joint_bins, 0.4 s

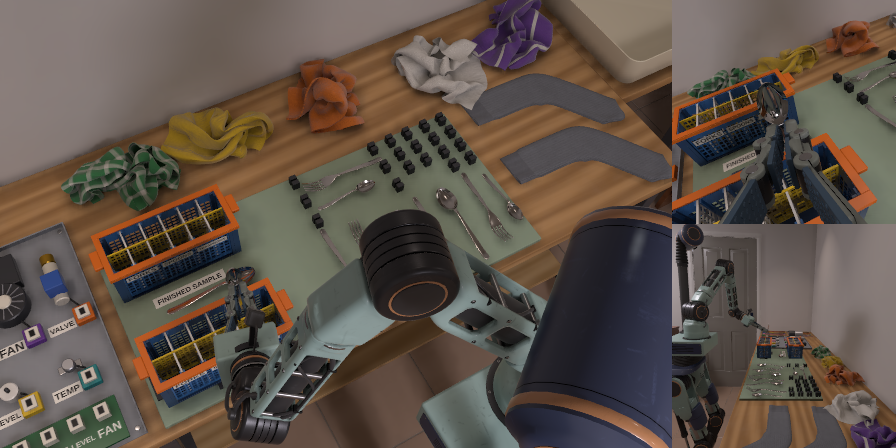R joints -58 37 15 119 -85 72 -30, 404 330 1049, 86 -24 -46, -25 -97 3, 4. Torso joints 432. Base. Camera -107 456 2134, 44 -27 -86, -49 -87 2

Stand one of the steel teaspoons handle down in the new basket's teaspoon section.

123 156 123 122 117 127 152 0 128 128 128 128
